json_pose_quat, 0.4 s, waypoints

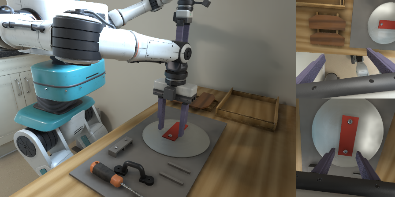R 482 -59 63, 0 0 -100, 98 -21 0, 64. L 431 257 275, 0 0 -100, 0 -100 0, 128. Base. Camera 600 -634 416, -31 87 -39, 94 35 3
{"right": {"position": [0.482, -0.059, 0.063], "rotation": [0.001, 0.779, 0.627, -0.001], "gripper": 0.064}, "left": {"position": [0.431, 0.257, 0.275], "rotation": [0.000, 1.000, 0.000, 0.000], "gripper": 0.128}, "base": [0.000, 0.000, 0.000]}

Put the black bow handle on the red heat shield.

{"right": {"position": [0.468, -0.110, 0.091], "rotation": [0.000, 0.880, 0.475, -0.002], "gripper": 0.040}}
